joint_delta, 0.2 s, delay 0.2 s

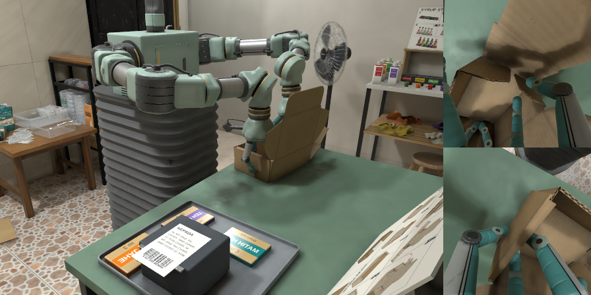R joints 88 25 -92 97 120 -103 22, 504 -79 31, 1 3 -100, 13 99 3, 8, tips 0 -24 145, 5 -2 148, -6 -2 148. L joints 97 28 -101 102 111 -92 -21, 531 103 56, 18 -3 -98, 54 84 7, 94, tips 0 26 147, 98 -56 127, -23 -13 147. Torso joints 292. Base. Camera 958 -859 454, -56 74 -38, 80 60 1

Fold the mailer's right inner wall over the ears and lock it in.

R500500500500500500500507t500504498i483496490m516496490 L494495502482497502487501i501499500m500499500 B500500500
